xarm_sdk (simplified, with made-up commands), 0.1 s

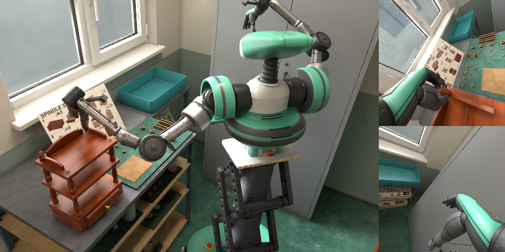R 556 -168 570, 0 0 -100, 100 0 0, 96, tips 15 -12 123, 21 106 124, 4 106 125, -13 107 122, -28 104 102. L 183 711 353, 4 3 -100, -100 2 -4, 12, tips 14 -33 124, 24 -62 125, 6 -58 125, -10 -42 58, -21 -41 52. Base. Camera -981 619 1112, 79 -24 -57, -27 -96 3
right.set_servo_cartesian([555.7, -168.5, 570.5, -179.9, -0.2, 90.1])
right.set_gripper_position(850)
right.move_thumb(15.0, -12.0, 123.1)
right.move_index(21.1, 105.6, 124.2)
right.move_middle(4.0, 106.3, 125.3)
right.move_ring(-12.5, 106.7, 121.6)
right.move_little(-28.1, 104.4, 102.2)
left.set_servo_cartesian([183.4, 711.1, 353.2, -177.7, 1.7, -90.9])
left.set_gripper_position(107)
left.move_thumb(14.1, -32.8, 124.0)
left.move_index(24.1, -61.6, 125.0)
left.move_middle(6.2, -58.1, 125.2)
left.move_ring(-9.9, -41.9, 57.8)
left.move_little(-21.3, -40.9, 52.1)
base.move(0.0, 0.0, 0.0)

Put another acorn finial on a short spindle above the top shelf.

right.set_servo_cartesian([555.7, -168.7, 570.5, -179.9, -0.2, 90.1])
left.set_servo_cartesian([183.4, 711.4, 348.4, -177.7, 1.8, -90.9])
left.set_gripper_position(0)
left.move_thumb(14.9, -36.9, 123.0)
left.move_index(23.6, -59.0, 124.2)
left.move_middle(6.1, -57.0, 124.9)
left.move_ring(-10.0, -41.9, 57.6)
left.move_little(-21.3, -41.4, 51.7)
